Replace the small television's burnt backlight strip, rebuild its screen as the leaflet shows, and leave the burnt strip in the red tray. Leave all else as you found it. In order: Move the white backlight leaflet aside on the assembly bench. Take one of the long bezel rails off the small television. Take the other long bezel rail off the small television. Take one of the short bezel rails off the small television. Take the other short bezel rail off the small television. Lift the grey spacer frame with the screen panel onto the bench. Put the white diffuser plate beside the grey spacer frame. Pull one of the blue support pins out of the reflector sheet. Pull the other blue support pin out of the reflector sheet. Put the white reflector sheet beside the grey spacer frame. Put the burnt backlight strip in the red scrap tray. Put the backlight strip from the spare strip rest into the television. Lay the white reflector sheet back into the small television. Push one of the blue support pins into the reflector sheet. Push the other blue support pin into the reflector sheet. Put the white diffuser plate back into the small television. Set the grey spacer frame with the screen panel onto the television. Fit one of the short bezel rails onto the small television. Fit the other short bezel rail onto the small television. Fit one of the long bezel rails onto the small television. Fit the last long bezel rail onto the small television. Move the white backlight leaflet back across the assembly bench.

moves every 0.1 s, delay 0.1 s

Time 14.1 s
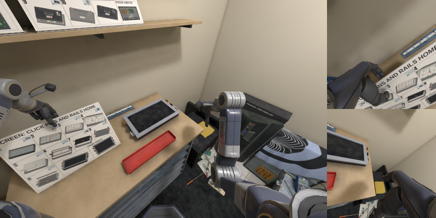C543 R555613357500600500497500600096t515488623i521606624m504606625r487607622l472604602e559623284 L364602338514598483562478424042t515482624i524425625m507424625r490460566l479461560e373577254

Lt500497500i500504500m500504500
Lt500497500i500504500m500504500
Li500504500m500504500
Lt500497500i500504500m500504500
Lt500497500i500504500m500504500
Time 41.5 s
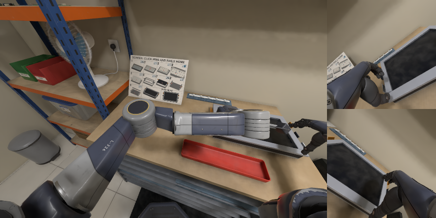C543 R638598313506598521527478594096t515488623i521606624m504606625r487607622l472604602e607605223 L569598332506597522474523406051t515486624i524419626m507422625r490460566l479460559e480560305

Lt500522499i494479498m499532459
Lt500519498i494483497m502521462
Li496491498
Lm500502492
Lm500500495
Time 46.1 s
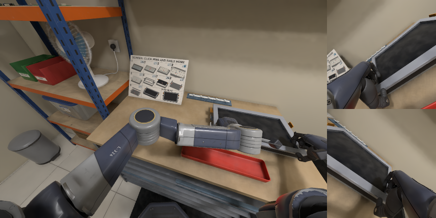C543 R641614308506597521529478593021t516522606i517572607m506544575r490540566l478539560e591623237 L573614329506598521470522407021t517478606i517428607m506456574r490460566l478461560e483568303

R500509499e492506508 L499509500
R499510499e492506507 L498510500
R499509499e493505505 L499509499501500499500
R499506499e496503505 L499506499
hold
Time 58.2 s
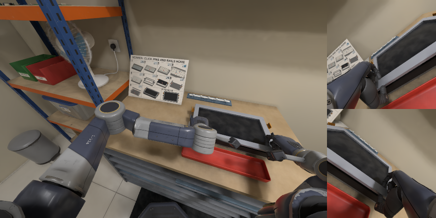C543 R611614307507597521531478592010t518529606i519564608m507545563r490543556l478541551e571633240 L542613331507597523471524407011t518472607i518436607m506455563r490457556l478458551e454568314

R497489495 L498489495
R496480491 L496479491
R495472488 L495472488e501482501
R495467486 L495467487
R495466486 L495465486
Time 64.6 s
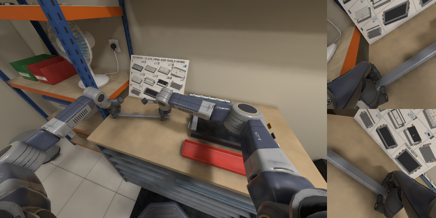C543 R496628369499599485505515599010t519529606i519564608m507545563r490543556l478541551e567572315 L424627373499599487497487401011t517471606i518436607m506455563r490457556l478458551e388584284

hold
L501501499
hold
L501500499
hold
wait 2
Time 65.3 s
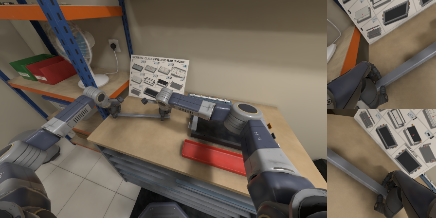C543 R497628368499599485505515599010t519529606i519564607m507545563r490543556l478541551e567572315 L424627373499599486497486401011t517471607i518436608m506455563r490457556l478458551e389584284

hold
Rt500506498i500493497 Lt500494497i501507497
Rt500501500i500499500 Lt500499500i500501500
Rt500499500i500501500 Lt500501500i500499500
Rt500497500i501502500 Lt500503501i500497500
Rt499495501i500503500 Lt500504500i500496500
Rt499494501i499505500m500499502r500499502l500499501 Lt499506501i499494500m500501502r500501502l500501501
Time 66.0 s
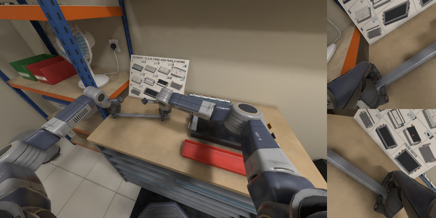C543 R497628369499599485505515599014t519527606i519567608m507545563r490543556l478541551e567572315 L424627373499599486497486401014t517473607i518434608m506455563r490457556l478458551e389584284

Rt498495500i498506500m500499506r500498503l500499503 Lt499504499m500501506r500502503
Rt499498499i498506500m500498507r500497504 Lm500502507r501503505l501502505
Ri498504500m500499507r500499506l501499505 Lt500500499m500501507r500501506l501501504
Rt500501500m500500506 Lm500500506r500500504
R501499499i499502501r500500504l500500503 L501499499m500499504r500500504l500500502
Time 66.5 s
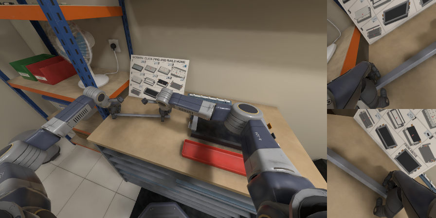C543 R497628368499599485505515599021t517522606i517572607m507542571r490540562l478540556e568572315 L424627373499599486497486401020t517478606i517428608m506457571r490459562l479460556e389584284

R501494499i499501501l500500502 L500496499r500500502
R502484499r500500502l500500502 L501488499r500500502l500500502
R503472499i500498500 L502476499l500500502
R508466499500501500500t499499500i500499500r500500501 L508470499501501500500t500501500i500499500r500500501
R518469498501502500500l501499501e512484498 L519472500
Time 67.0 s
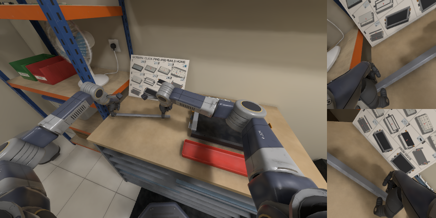C543 R498619368499599485505515599021t517522607i516573608m507543574r490541566l478540559e568569315 L424619373499599487497487401020t517478606i517428608m506456574r490459565l478460558e388582284

R529477497t500499500e525485493 L531480501502502500500l501500501
R541487496501502500500 L543490501502503500500e513492517
R548494495502503500500 L550497502503503500500e517494519
R550496495502503500500 L552499502503503500500e520496520
R550497494502503500500 L551499502503503500500e522498520
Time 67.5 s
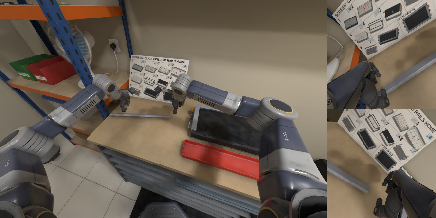C543 R517610367498599489510512599021t517521607i516573608m507543574r490540566l479539560e583563310 L444612374499600491492491401022t517479606i517428608m506456574r490459566l479460559e393577292

R549497494502503500500 L551499502503503499500e524498520
R549497495502503500500 L551499502504503499500e526497520
R549497495502503499500 L551499502504503499500e527496519
R549498495502503499500 L551499501503503499500
R549498495502503500500 L550499502503503500500
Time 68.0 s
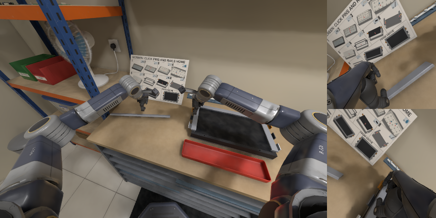C543 R544608365498600493515507599021t517521607i516573608m507543574r490540566l479539560e602564296 L472611376499600497486497401022t517479606i517427608m506456574r490459566l479460559e406575302

R549499495502503500500 L550499502503503499500
R549499494502503499500e521502471 L550499502504503499500e534495514
R548500494502503499500e518501471 L550499501504503499500e536494513
R548500494502503499500e516503472 L550499501503503499500e539495511
R548501495502503499500e513504472 L550499502503503499500e540495509
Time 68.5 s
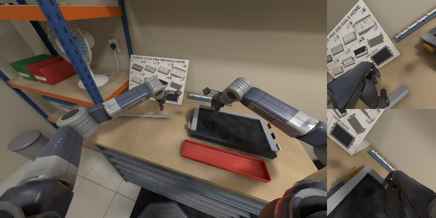C543 R570607362499600497521504598021t517521607i516573608m507543574r490540566l479539560e615566279 L500611377500600502481502402022t517479606i517427608m506456574r490459566l479460559e424573311

R548501495502503499500e511504473 L550498503504503499500e541494507
R548501495502503500500e509504475 L550499502504503499500e542495504
R548502495502503500500e508505476 L549499501504503499500e543495501
R547502495502503499500e506505478 L549498501504503499500e544494498
R548502495502503499500e505505481 L549498502503503498500e546494494
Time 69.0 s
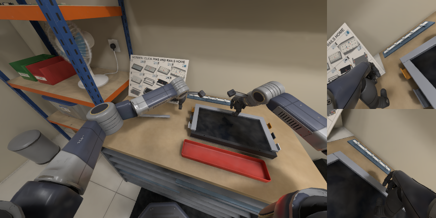C543 R597608360499600500526500596021t517521607i516573608m507543574r490540566l479539560e621569263 L528610379502600508475508403022t517479606i517427608m506456574r490459566l479460559e447571314

R548503495502503499500e503505482 L550499502503503498500e550494491
R547503494503503499500e503505485 L550499502504503498500e554492486
R544504495503503499500e502504487 L546500501504503499500
R537507495502502499500 L538503501503503499500
R526509496501502499500 L527507501502502499500
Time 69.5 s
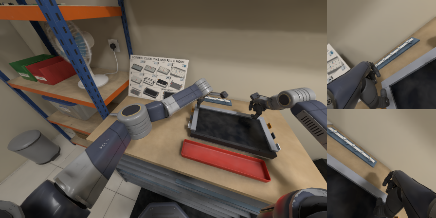C543 R623609358500600504531496595021t517521607i516573608m507543574r490540566l479539560e622572254 L554609381504599513470513406022t517479606i517427608m506456574r490459566l479460559e474567308

R513509498 L513508500502501499500
R505507499 L503507499
L499504500
hold
hold
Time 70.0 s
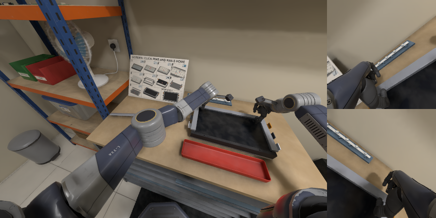C543 R628613358501600505532495594021t517521607i516573608m507543574r490540566l479539560e622574252 L560612382505599514469515406022t517479606i517427608m506456574r490459566l479460559e486567301

hold
hold
hold
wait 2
R498499498 L497500497
R497499498
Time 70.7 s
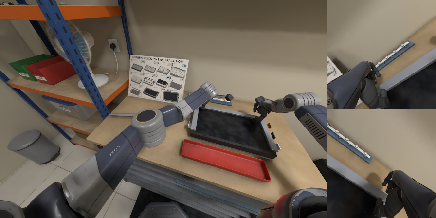C543 R628613358501600505532495594021t517521607i516573608m507543574r490540566l479539560e622574252 L560612382505599514468515406022t517479606i517427608m506456574r490459566l479460559e486566301

hold
hold
hold
R499503499 L499502497
R499506499 L499504497499500500500
R499509500500500499500 L498507497
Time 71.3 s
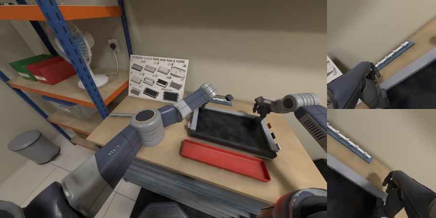C543 R628613358501600505532495594021t517521607i516573608m507543574r490540566l479539560e622575252 L560613381505599514468515406022t517479606i517427608m506456574r490459566l479460559e485567302

R499510499 L499509497499501500500
R499508499 L498509498
R499505499 L498506497
R499503499
hold
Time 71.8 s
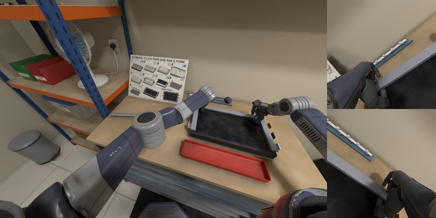C543 R628617358502600505532495594021t517521606i516573608m507543574r490540566l479539560e622577252 L560617381505599513468514406022t517479606i517427608m506456574r490459566l479460559e486568301

hold
Rt501508500i501491500 Lt501492500i501508500
Rt500507500i500497499 Lt500493500i500502499
Rt501509498i502491497m500500498r500500498l500501498 Lt500491498i501508497m500500498r500500498l500500498
Rt502515494i503486493m500500497r500500497l500500497 Lt500497500i500505500m500500501r500501500l500501500
Rt502520491i504481490m500500497r500500497l501500497 Lt499505500i500504501m500500501r500500501
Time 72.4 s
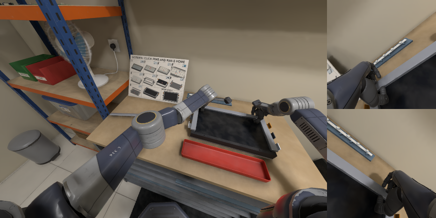C543 R628617358502600505532495594013t517527606i517567607m507543573r490540566l479539559e622577252 L560616381505599513468514406013t517473606i517432607m506456574r490459566l479460559e486568301

Ri503483491m500500497r500500497l501500497 Lt500503500i500500501r500500501l500500501
Rt501521490i502481490m500500497r500500497 Lt500499499i500501499m500500499r500500499l500499499
Rm500500497r500500497l500500498 Lm500500498r500500498
Rm500500497r500500497l500500498 Lt501496499i501504499m500500497r500500498l500500498
Rt504521489m500500497l500501498 Lt501497499r500500498
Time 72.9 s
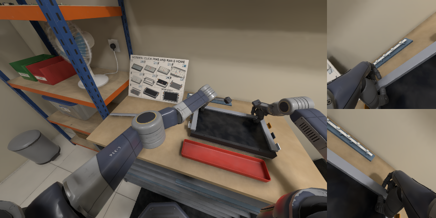C543 R628617358502600505532495594011t516529607i517566607m507543568r490540561l479539555e622577252 L560616381505599513468514406012t517473606i518436607m506457573r490460565l479460558e486568301

Rm500500497r500501497l500501498
hold
Rm500501498l500501498 Li500504499
hold
Rr500501499l500501499
hold
R499501500502500499500 L499501499502500500500
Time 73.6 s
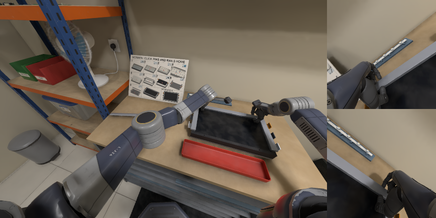C543 R628617358502600505532495595011t517529607i518566607m507544564r490541557l478541551e622577252 L560616381505599513468514406011t517472607i518436607m506457571r490460563l478461557e486568301

R499501499504500499500m500501499r499501499 L499501499504500499500
R499500499506500498500 L498500498506499498500
R499500499509500497500 L498500498508499497500t501496498i501505498m500500499r500499499l501500499
R499499499510500497500e499508486 L499500498509500497500t500495498i501506498
R499499499508500497500i504480487r500501500 L499500498508500497500t501494498i501505499m500500499l500499499
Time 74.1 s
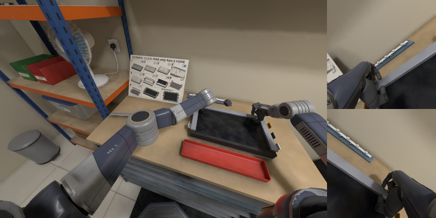C543 R628617358504599513532486594011t517529606i518566608m507545563r490542556l478541551e621580248 L560616381507597521469523408009t517471606i518439607m506457571r490460563l479461557e479571305

R499501500505500498500 L499501499505500498500t501493498i501504499m500500499r500500499
R500501500503500499500 Lt501493498i500504499m500500498r500500499l500499499
L499500501t501492498i500505499r500500498l500500499
Lt501499501i499495503m500500505r500501504l501502503
R500501500500500500500 L500501500
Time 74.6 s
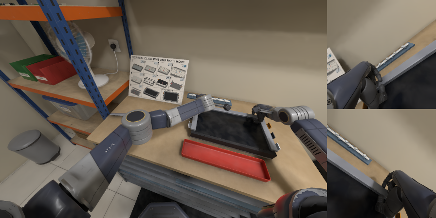C543 R628616358507598521531478592011t517530605i517566609m507545563r490543556l478541551e621582245 L560616381510595529469530410001t517467606i519445605m506457568r490459561l479460555e476573307

Rt504519491 Li499493503
L499502500i499496501l500500501
Li499496501l500499501
hold
hold
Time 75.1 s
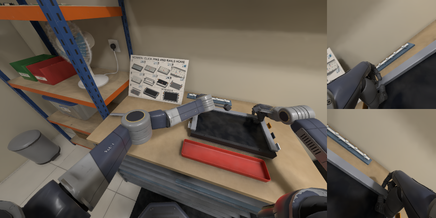C543 R628616358507598520531479593011t517529605i517566609m507545563r490543556l478541551e621582245 L560616380510595529469531410004t517467607i518439607m506457574r490460566l479462559e475573307

Li500499501
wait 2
Li499499502
Li499498502
Lt500510500i498488501
Rt504519492i505479485 Lt500512501i498485501
L499501501t499511501i498486500
Lt499508501i500497499
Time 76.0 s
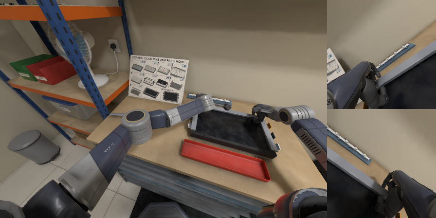C543 R628617358507598520531479593012t518529606i517565607m507545563r490543556l478541551e621582245 L560615381510595529469531410019t518475607i516426609m506457574r490460566l479461560e475573307

Rt502521490i504481487 Lt499506500i501503499
Lt499504499i501505499
hold
hold
hold
hold
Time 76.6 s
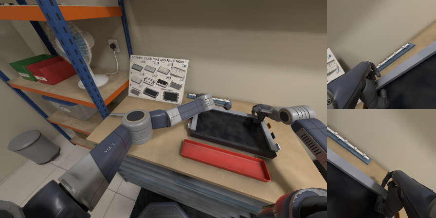C543 R628616358507598520532479592011t519529607i520565607m507545563r490543556l478541551e621582245 L560615381510595529469530410022t516480606i517428607m506457574r490460566l479461560e476572307

Lt501501500
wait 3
Lt502500501
hold
hold
Lt501500500
L500502500
hold
L500502501499500500500
L500502502497500501500t501499500
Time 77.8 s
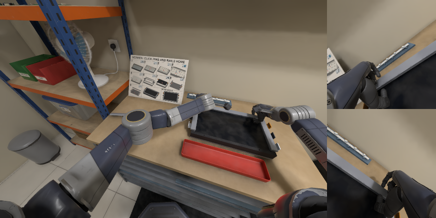C543 R628616358507598520532479592011t519529607i520565607m507545563r490543556l478541551e621582245 L560616381510595528469530410022t517479606i517428607m506457574r490460566l479461560e476572307

L500503502494500502500t500499500
L500503502492500502500
L499502502493500502500t499499500
L499501501494500502500
L499501499496500501500t499499500
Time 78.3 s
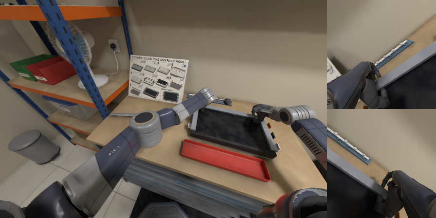C543 R628616358507598520532479592011t519529607i520565607m507545563r490543556l478541551e621582245 L561617382506599516468517407021t517479607i517428607m506457574r490460566l479461560e484570303

hold
hold
Lt500495500i500505500
Lt501490500i501509500
Lt500497499i500503499m500500499l500500499
Lt501494498i501504498m500500497r500500498l500500498
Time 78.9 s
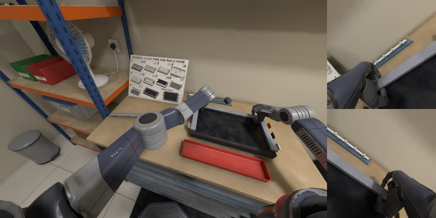C543 R628616358507598520532479592011t519529606i520565607m507545563r490543556l478541551e621582245 L561617382505599513468514406015t517475607i517432607m506457574r490460566l479461560e487569300

Lt501491496i501506496r500500497l500500497
Lt501490496i501507497m500500497l501500497
Lt501488495i501509497m500500497r500500497
Lt502488496m500500497r500500497l501499498
Lm500500497l500500498
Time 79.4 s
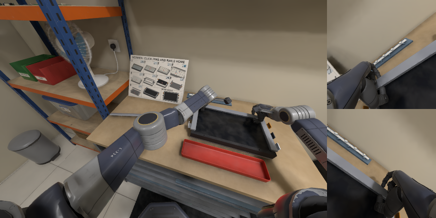C543 R628616358507598520532479592011t519529607i520565607m507545563r490543556l478541551e621582245 L561617382505599514468515406011t517472605i518436605m507457570r491460562l479461556e487569300

Lt502488496m500500497r500500497l500500498
Lm500500497l500500498
Rt502520491i502480487 Lt501488495m500500497r499499497l500499498
hold
Li502510495m500499498l500499498
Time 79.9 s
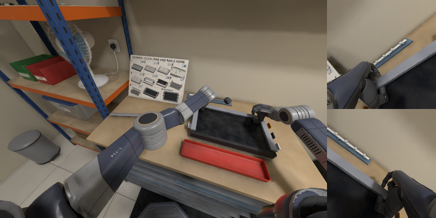C543 R628616358507598520532479592012t518529607i519566607m507545563r490543556l478541551e621582245 L561617382505599514468515406010t517471606i518436607m507457565r490460558l479460553e487569300

hold
Rt504519491i504482488 Lr500499499l500499499
R499500499t503517493i503483490 L498500499
R499499499t503516494i503485491 L498499499
R499498499t503514494i503486491 L498497498m500499499r500498499
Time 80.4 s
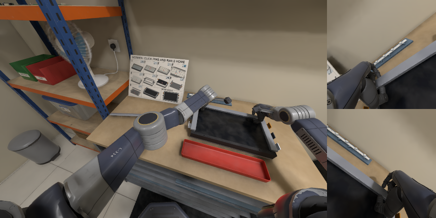C543 R628616358507598520531479593012t518528607i517565607m507545563r490543556l478541551e621582245 L561617382505599513468514406010t517471606i518435607m507456563r490459557l478459551e487568300

R499495499i503487492 L498495498
R499492499t502513495 L498492499
R498490499i502488493 L498491498500500500500
R498491498 L498492497
R499494499t501513494i502489494 L498495497
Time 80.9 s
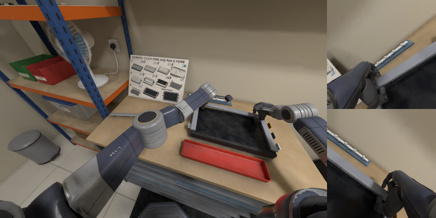C543 R628613358507598521531478592012t518528608i518565607m507545563r490543556l478541551e621581245 L561613382505599513468514406011t517471606i518436606m506455562r490457556l478458551e487567300

R499497499
hold
hold
hold
hold
R497497500 L496497498
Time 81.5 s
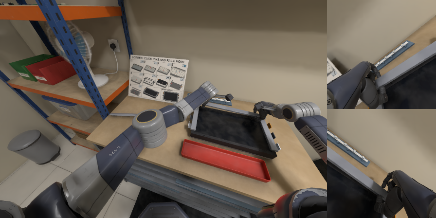C543 R628612358507598521531478592012t519528608i518565607m507545563r490543556l478541551e621580245 L561612382505599513468514406011t517471606i518436606m506455562r490457556l478458551e487566300

R493494501 L492494499
R482491505499499500500t500512494i501490495 L481492502499499500500
R471490509498498500500e501490517 L469491504498498501500
R460491513497498501500e500488525 L458492507497498501500
R454493515497498501500e498489530 L451494509497498501500
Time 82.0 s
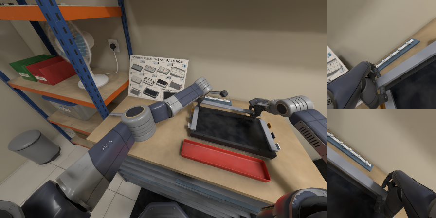C543 R619608361506598519530480593012t518528608i518565607m507545563r490543556l478541551e622578249 L551609383504599512469513406011t517471606i518436606m506455562r490457556l478458551e477567306

R451494516497497500500e496489533 L449495509496497501500
R451494516497497500500e494489534 L449494509496497501500e462498510
R451494515497498501500e491489536 L449494508496498501500e463497508
R451494515497498501500e489490537 L449495508496497501500e465498504
R451495515497497501500e485490539 L449496508496497501500
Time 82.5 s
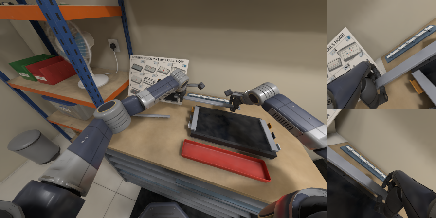C543 R593605370504599513526487596012t518528607i518565607m507545563r490543556l478541551e620572266 L524605389502600506474506404011t517471606i518436606m506455562r490457556l478458551e454568313

R451496515497497501500e483491538 L448497507496497501500
R451497514497497501500e480490538 L448498506496497501500
R450498512496497500500e478493536 L448499505496497501500
R450499511496497500500e475491536 L448499504496497500500
R450500511496497501500 L448501503496497500500
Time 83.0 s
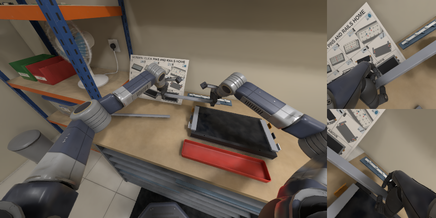C543 R566603377502600506520494598012t518528607i518565607m507545563r490543556l478541551e610568285 L497604393501600499480499402011t517471606i518436606m506455562r490457556l478458551e436568313

R450502510496497501500 L448503502496497501500
R450503509497497501500 L448503501496497501500
R451505508496496500500e467495528 L449505499495496501500e476499492
R451507506496496500500e465494526 L449507497495496501500e476499491
R451509505496496500500e463498524 L449509495495496501500e478503491
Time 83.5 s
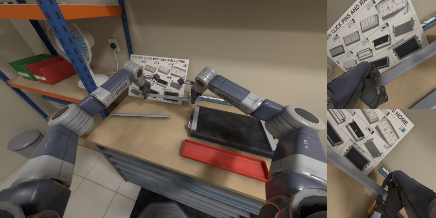C543 R540605383501600498514502599012t518528607i518565607m507545563r490543556l478541551e595565302 L469606393500600491486491401011t517471606i518436606m506455562r490457556l478458551e421570310

R451511503496496501500e462501521 L449512493495496501500e479506491
R452512502495496501500 L450513492495496500500e478504489
R453514501495497500500 L452514491495496500500
R456516499496497500500 L454516490495496501500
R460518499497497500500 L459519490495497500500
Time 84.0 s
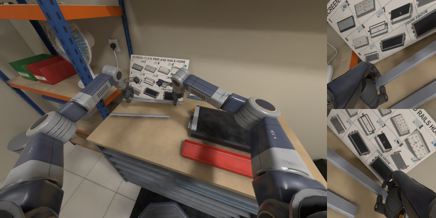C543 R513612384501599488507512599012t518528607i518565607m507545563r490543556l478541551e575565313 L442612389500598481493482402011t517471606i518436606m506455562r490457556l478458551e408573304

R471522499497497500500 L470522492497498500500
R482526499 L481525495498498500500
R493525499e491508501 L492524497
R500520499 L498520498
R502513499 L501513499
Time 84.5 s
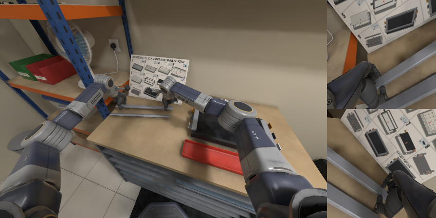C543 R502624384502599484503515599012t518528607i518565607m507545563r490543556l478541551e562570316 L430624386501597477496477403011t517471606i518436606m506455562r490457556l478458551e404579299

R502507499 L501507499
hold
Rt501513493i502491496
hold
hold
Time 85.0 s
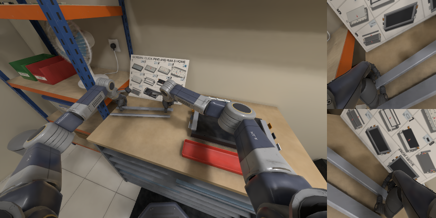C543 R502626384501599485504515599012t518528607i518565607m507545563r490543556l478541551e562572315 L430627387501597477496477403011t517471606i518436606m506455562r490457556l478458551e404581299

Rt500507497i500495498 Lt501495498i501506498
Rt499500500i499500500 Lt500500501i500501500
Rt499498500i499501500 Lt500502500i500499500
Rt500496501i500503500 Lt500503500i500498499
Rt500495500i500504500 Lt499504499i499497499
Rt500496500i500504500m500499502r500499502l500499501 Lt499506501i499495500m500501503r500501502l500501501
Rt499498499m500499506r500497503l500499503 Lt499504500i499496501m500501506r500503503l501503503
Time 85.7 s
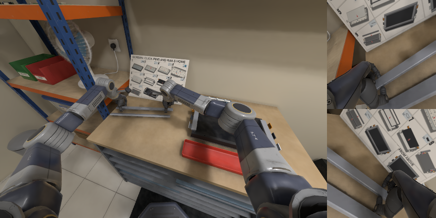C543 R502626384501599485504515599017t518524608i518568607m507545563r490543556l478541551e562572315 L430627387501597477496477403016t517474607i518433606m506455562r490457556l478458551e404581299

Ri499502501m500498507r500498506 Lr500502506l501502505
R500498499m500499507r500499505l501499505 L501497499i500499501m500500506r500501504l500501503
R500493499m500500506 L501492499m500500505r500500503l500500502
R501484499r500500502l500500503 L501483499m500501505r500500502l500500502
R502474498500499500500r500500502l500500502 L502472499501501500500r500500502e499483504
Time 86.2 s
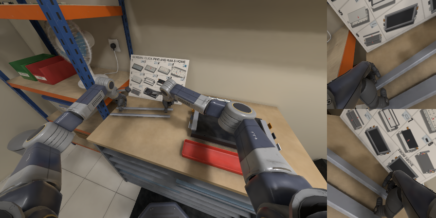C543 R502625384501599485504515599020t517522607i517571608m507543572r490541563l478540556e562571315 L430625387501597477496477403021t516478607i517429607m507456571r490460561l478461555e404580299

R508470495500497500500t500499500i500501500r500500502 L508468497501503500500t500501500i499499500r500500502
R517474490501495500500r500500502 L515472494502507500500r500500502l501500502
R527482486502493500500i500501500r500500502l501500501e533493492 L525482491503511500500i500499500r500500502
R535491482503490500500e542498487 L532492488503515500500r500500502
R538496480503489500500e547502481 L536498487504517500500l500500501
